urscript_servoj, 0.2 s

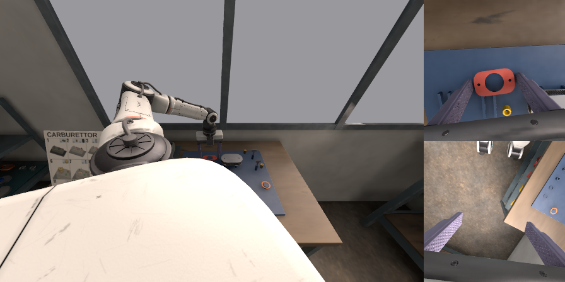R joints 132 5 -104 69 132 -97 61, 441 5 423, 0 0 -100, 0 100 0, 128. L joints 85 97 -113 86 93 -62 -116, 286 626 23, 0 0 -100, 97 -24 0, 90. Torso joints 384. Base. Head 70 38. Camera 100 81 586, 27 74 -61, 94 -34 0
servoj([2.3007, 0.0825, -1.8216, 1.1972, 2.3074, -1.6902, 1.0659]) # right
rq_move(0) # right
servoj([1.4859, 1.6891, -1.9807, 1.4943, 1.6230, -1.0803, -2.0210]) # left
rq_move(76) # left
set_torso([0.384])
set_base([0.000, 0.000, 0.0000])
set_head([1.2200, 0.6623])

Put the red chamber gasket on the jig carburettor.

rq_move(82) # left
set_base([0.000, 0.000, -0.0003])
set_head([1.2186, 0.6625])
